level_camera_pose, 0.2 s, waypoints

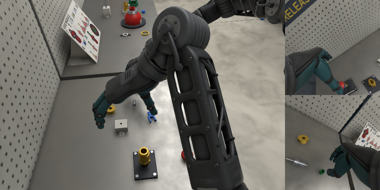R -74 725 887, -1 100 -1, -96 -1 26, 30, tips 15 24 124, 24 69 125, 6 70 125, -10 40 66. L -51 370 331, 0 100 0, 100 0 8, 96, tips 15 12 123, 21 -106 124, 4 -106 125, -13 -107 122. Base. Camera 1669, -3 69 72, 100 5 0
R482681472499600499404499526030t500500500i500500500m500500500r500500500 L487592333500600500600500508096t500500500i500500500m500500500r500500500 B500500500

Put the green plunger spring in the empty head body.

R482685471t500500501
